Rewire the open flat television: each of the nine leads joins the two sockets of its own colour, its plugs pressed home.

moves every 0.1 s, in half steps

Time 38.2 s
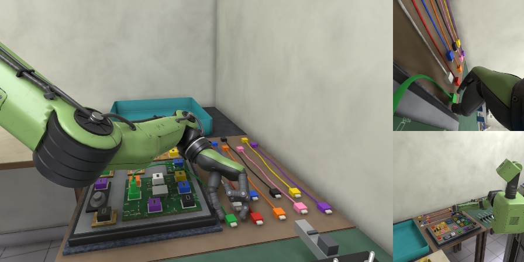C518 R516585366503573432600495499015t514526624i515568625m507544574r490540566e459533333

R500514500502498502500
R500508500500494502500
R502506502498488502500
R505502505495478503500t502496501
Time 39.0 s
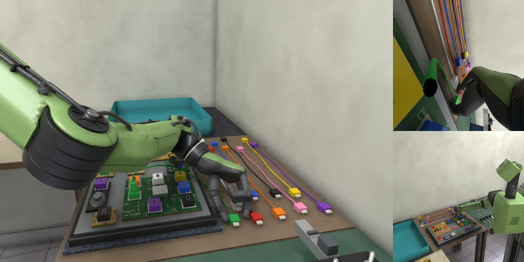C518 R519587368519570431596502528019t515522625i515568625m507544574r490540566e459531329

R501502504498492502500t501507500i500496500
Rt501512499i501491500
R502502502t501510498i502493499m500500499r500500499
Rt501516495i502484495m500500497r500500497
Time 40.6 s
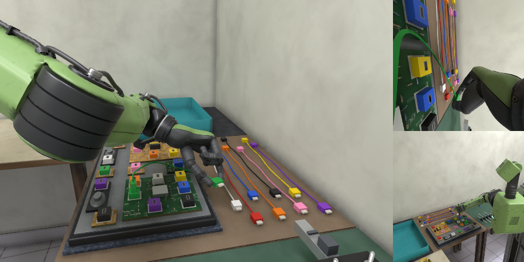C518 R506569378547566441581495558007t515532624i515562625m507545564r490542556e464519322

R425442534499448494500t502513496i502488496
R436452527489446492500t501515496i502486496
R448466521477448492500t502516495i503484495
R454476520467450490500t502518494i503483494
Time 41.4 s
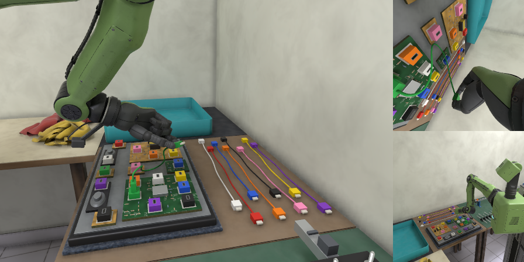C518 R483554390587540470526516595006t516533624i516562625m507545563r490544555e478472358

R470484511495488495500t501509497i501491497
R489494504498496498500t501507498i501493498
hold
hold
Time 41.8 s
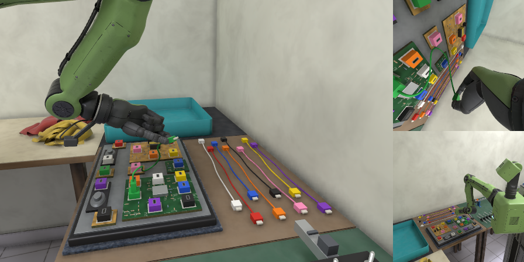C518 R481552391588538473522517596007t516532624i515563625m507545562r490544555e477471366

hold
B500500493
B500500482
B500500476
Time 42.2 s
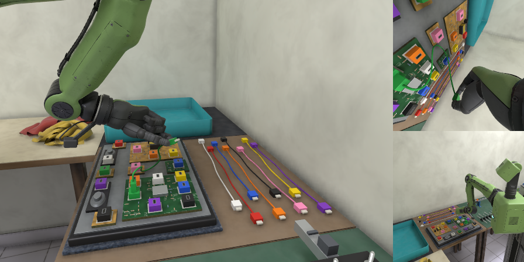C518 R482552387587538470526517595007t516532624i515563625m507545562r490544555e477471363

B500500483
hold
hold
B500500500
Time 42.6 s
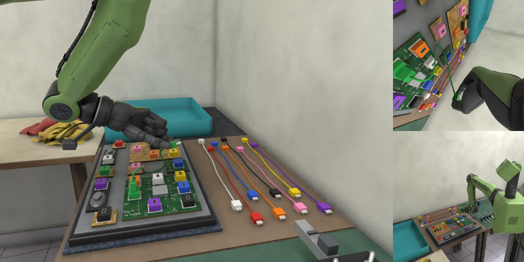C518 R483552384587538468528516595007t516532624i515563625m507545562r490544555e478471359

R500500500500500500500
R493502515499492504500
R483504540497482508500
R468506567494470511500
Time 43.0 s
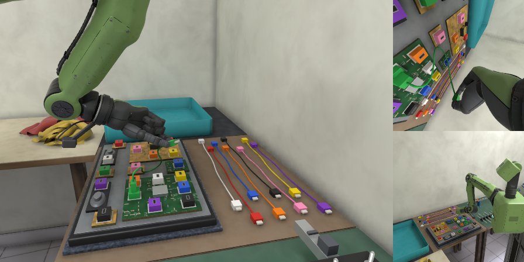C518 R481553389588541475519519596007t516532624i515563625m507545562r490544555e477469362

R455508585493462515500
R458512566505478527500t500509498i501492498
R473514528519504542500t501510497i502490497
R476514510529516554500t501512496i502488496
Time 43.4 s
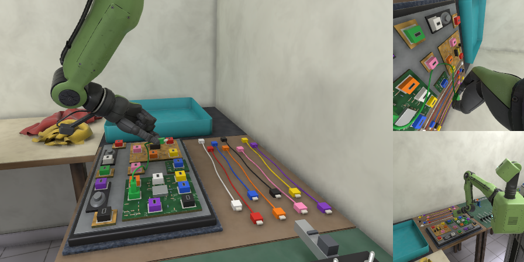C518 R473557401577562487506514599006t516532624i516563625m507545562r490544555e475463367

R467514515533516557500t501514496i502486496
R450510532533508557500t501516495i502485495
R433504547529498556500t501514496i502487496
R436508550521492554500t502515495i503484495
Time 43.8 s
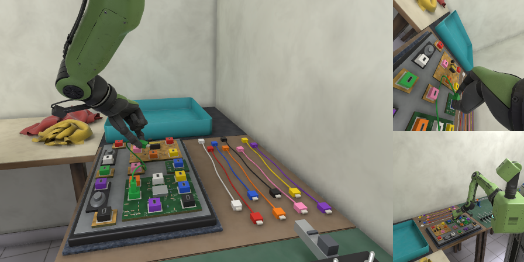C518 R460560408544590501507495600006t516533624i516562625m507545562r490544555e478467346

R450520542511490551500t502517494i503483494
R470524531505488541500
R484522522501486531500
R491518515500486524500
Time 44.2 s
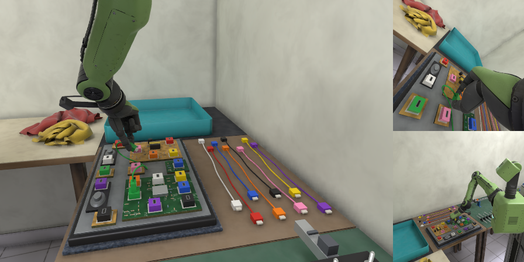C518 R453565415517598506500494600006t516533624i516562625m507545562r490544555e478467346

R494514511498486522500t501511497i501489497
R494512509499488520500t501507498i500493498
R495508505499488516500
R495506503500490514500i501492498
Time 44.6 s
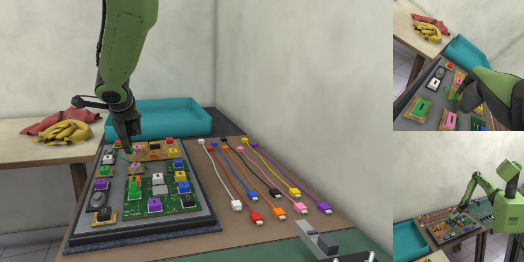C518 R452567416503600506492494599006t516532624i515563625m507545562r490544555e478467345

R497504504498490514500
R498502502498490514500
R498502502498490514500
R498502500500490514500
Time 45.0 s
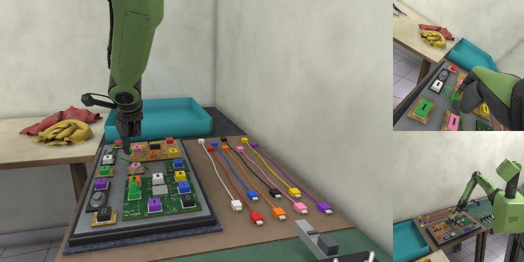C518 R451568417493600504485495599006t516533624i515563626m507545562r490544555e478467346

R498500500500490514500
R498498498498492514500
R498496498498492514500
R501496496498490514500
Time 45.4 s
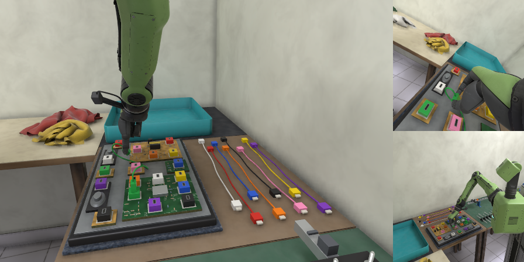C518 R450567416482598502479494598006t516533624i515563626m507545562r490544555e478467345

R501494494498490514500
R499492492497488516500
R500488490499488518500
R502486486499486520500
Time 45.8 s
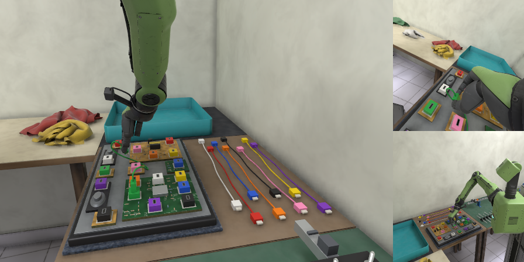C518 R450565414471596499472492596006t516533624i515563626m507545562r490544555e478467345

R505482485496486522500
R506472475495482530500
R509458463493478537500
R497476469493492529500t500509497i501490497
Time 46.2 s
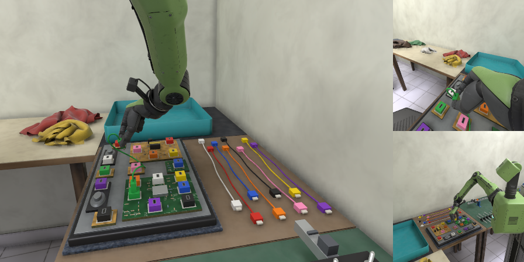C518 R451559409452587491461488592006t516533624i515563626m507545562r490544555e478468345

R482510487490512512500t501511497i502488497
R474530497488518498500t500507498i501492498
R482532501490512490500
R490526500494506489500
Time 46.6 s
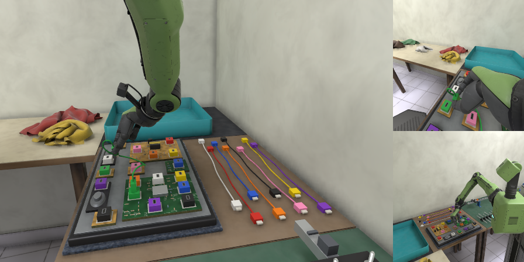C518 R446564407450586489470495595007t516532624i515563626m507545562r490544555e478469344

R494516499497504493500
hold
R498502500
R500500500500500498500
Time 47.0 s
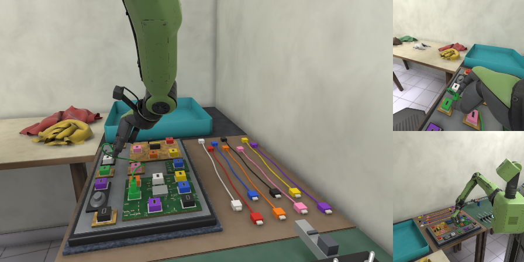C518 R446565407452587489472496596007t516532624i515563626m507545562r490544555e478470345

hold
R500500500
hold
hold
R484504497500506502500
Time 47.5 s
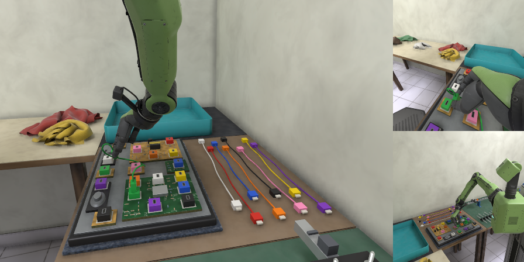C518 R446566407452587489472497596007t516532624i515563626m507545562r490544555e478469345

R467510494499514506500
R459514491500512502500
R465514490501506496500
R475512494501502492500
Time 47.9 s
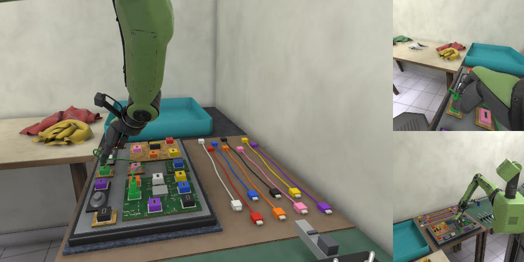C518 R439568405451587492478496598007t516532624i515563626m507545562r490544555e478473341

R486510498502502490500
R494508499501500492500t500508498i501491497
R498506500501500494500
R500504500
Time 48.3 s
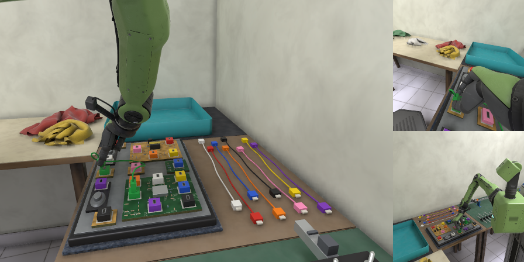C518 R437570405456590494479497598007t515532624i515562625m507545562r490544555e478473341

R500504500500500498500
R504504501
R506502501
R508502501t501511497i502489497
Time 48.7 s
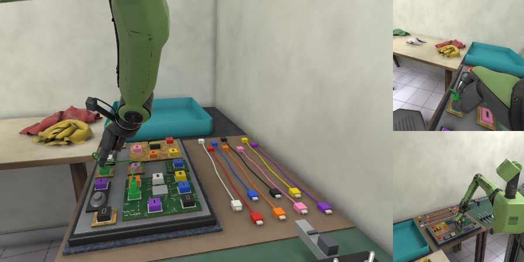C518 R438571405457590494479497598007t516532624i515562625m507545562r490544555e478473341

R508502501t500513496i502487496
R508502501t500514496i502485496
R510502502500500498500t500516495i502484495
R510502502t501518494i503482494
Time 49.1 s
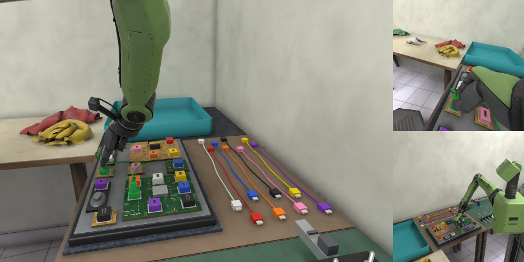C518 R439571405457590494479497598006t516533624i515562625m507545562r490544555e478473341

R508502501i503481493
hold
R502502500
R500502500
